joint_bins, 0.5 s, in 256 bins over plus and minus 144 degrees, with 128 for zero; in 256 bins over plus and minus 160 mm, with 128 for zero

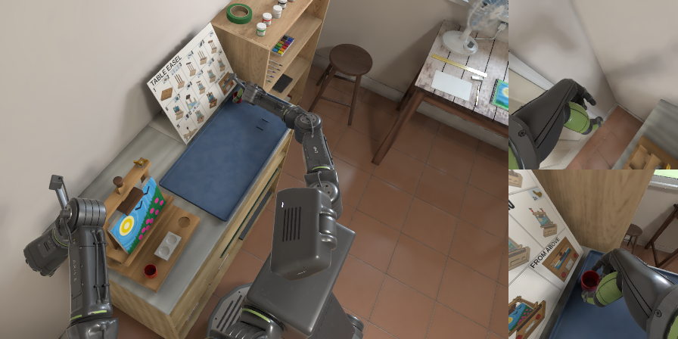R joints 68 61 -82 46 48 -44 107, 578 -688 36, 50 0 -87, 0 -100 0, 29, tips 15 16 124, 15 77 125, 7 44 74, -10 41 66, -22 39 59. L joints 137 38 -115 91 86 -98 110, 536 275 379, 19 -9 -98, -42 -91 0, 15, tips 15 -26 125, 15 -68 126, 6 -44 74, -10 -41 66, -21 -39 60. Torso joints 422. Base. Camera 49 358 1276, 19 -51 -84, -87 -49 10

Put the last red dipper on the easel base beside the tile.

128 128 128 128 128 128 128 52 128 132 128 128 124 128 128 128 128 128 128 128 128 128 128 128 128 128 128 128 128 128 40 128 128 128 128 128 128 128 128 128 128 128 128 128 128 128 128 128 128 128
